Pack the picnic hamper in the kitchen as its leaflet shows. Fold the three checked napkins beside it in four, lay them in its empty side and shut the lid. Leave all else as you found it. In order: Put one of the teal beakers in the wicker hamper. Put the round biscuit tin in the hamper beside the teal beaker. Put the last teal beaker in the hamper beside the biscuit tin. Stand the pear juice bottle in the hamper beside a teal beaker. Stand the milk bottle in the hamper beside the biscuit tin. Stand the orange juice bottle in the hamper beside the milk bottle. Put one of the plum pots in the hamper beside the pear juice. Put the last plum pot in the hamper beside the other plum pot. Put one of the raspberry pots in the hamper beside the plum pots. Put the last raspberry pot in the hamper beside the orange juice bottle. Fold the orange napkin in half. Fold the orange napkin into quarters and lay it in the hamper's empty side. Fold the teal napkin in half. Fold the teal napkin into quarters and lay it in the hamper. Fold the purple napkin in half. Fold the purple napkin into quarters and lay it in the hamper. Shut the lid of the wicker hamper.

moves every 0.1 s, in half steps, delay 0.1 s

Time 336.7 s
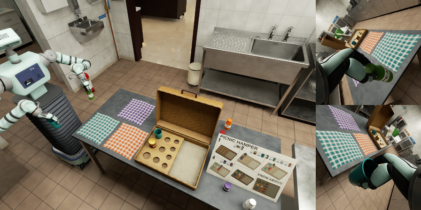C545 R299730442500600501599500487049t513511604i518573605m504573605e216710409 L338726528500600501426499567025t512482604i516444605m503445606e312710612

B500455501
B500461500
B500467500
B500472500
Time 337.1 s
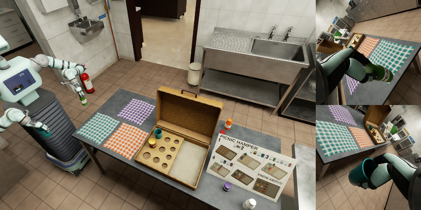C545 R290730424500600501599500487049t513511604i518573605m504573605e207710390 L330726509500600501426499567025t512482604i516444605m503445606e303710594

B500478500
B500485500
B500492500
hold
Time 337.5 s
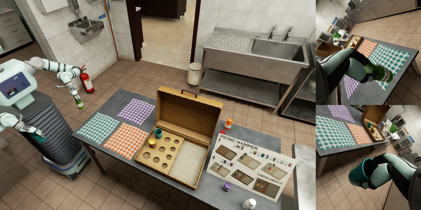C545 R286730415500600501599500487049t513511604i518573605m504573605e203710381 L326726501500600501426499567025t512482604i516444605m503445606e299710585

hold
hold
hold
Lt502466487m501511495
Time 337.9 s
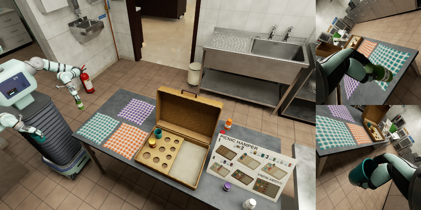C545 R286730415500600500599500487049t513511604i518573605m504573605e203710381 L326726501500600501426500567025t512482604i516444605m503445606e299710584

hold
hold
hold
hold
